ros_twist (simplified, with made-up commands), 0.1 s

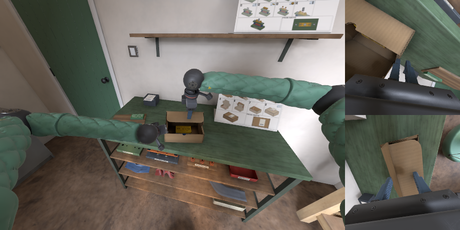R 689 -62 198, 23 0 -97, -97 -2 -23, 56. L 662 92 87, 78 -18 -60, -3 95 -32, 14. Base. Head 3 35. Camera 149 5 563, 81 4 -58, 5 -100 0

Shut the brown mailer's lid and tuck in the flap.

right_twist: {linear: {x: 0.016, y: 0.020, z: -0.058}, angular: {x: 0.00, y: -0.24, z: -0.08}}
right_gripper: {position: 0.056}
left_twist: {linear: {x: 0.000, y: 0.000, z: 0.000}, angular: {x: 0.00, y: 0.00, z: 0.00}}
left_gripper: {position: 0.014}
cmd_vel: {linear: {x: 0.000, y: 0.000}, angular: {z: 0.00}}
head: {pan: 0.00, tilt: 0.00}
